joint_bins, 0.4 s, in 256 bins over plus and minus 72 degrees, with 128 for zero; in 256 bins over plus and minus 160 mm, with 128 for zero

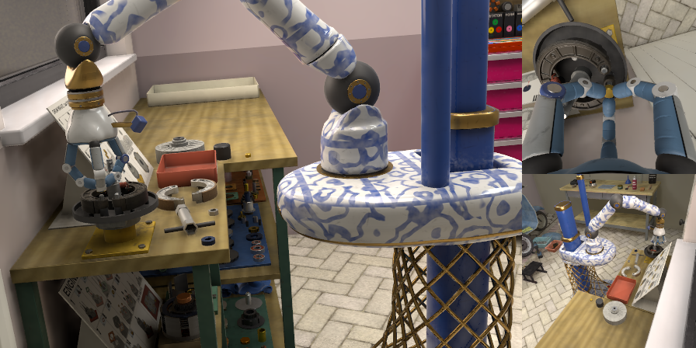R joints -3 36 22 84 -15 63 -16, 556 164 922, 0 -1 -100, 71 70 -1, 11, tips 0 -13 132, 12 7 132, -11 6 132. Torso joints 478. Camera 325 1209 1225, -5 -96 -28, -99 8 -7

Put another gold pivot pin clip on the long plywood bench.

140 109 129 140 135 133 120 0 128 124 130 132 130 132 124 131 132 128
